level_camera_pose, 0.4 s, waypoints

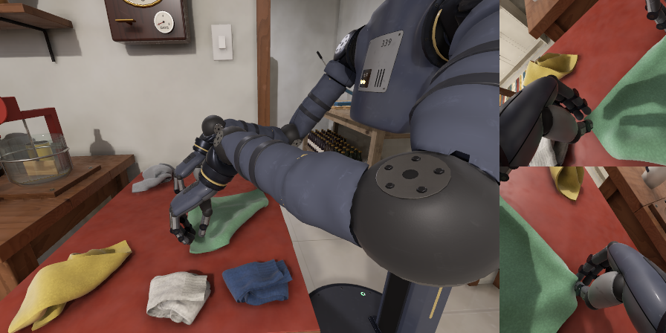R -185 326 628, 5 100 3, -86 5 -51, 0, tips 15 43 122, 21 57 125, 4 58 124, -12 53 121, -28 56 109. L -128 312 428, 5 100 0, 100 -5 1, 6, tips 15 -36 124, 21 -58 126, 4 -57 125, -12 -57 122, -27 -58 109. Base. Camera 1161, -1 35 94, 100 3 0
R454582407505600503414505449000t500500500i500500500m500500500r500500500l500500500 L468578357505600500600495501006t500500500i500500500m500500500r500500500l500500500 B500500500

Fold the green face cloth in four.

R453585407504600503414505449000t501506498i500494498m500498499r500501500 L468578358505600500600495501020t500507500i500493501m500492500r500492500l500491500
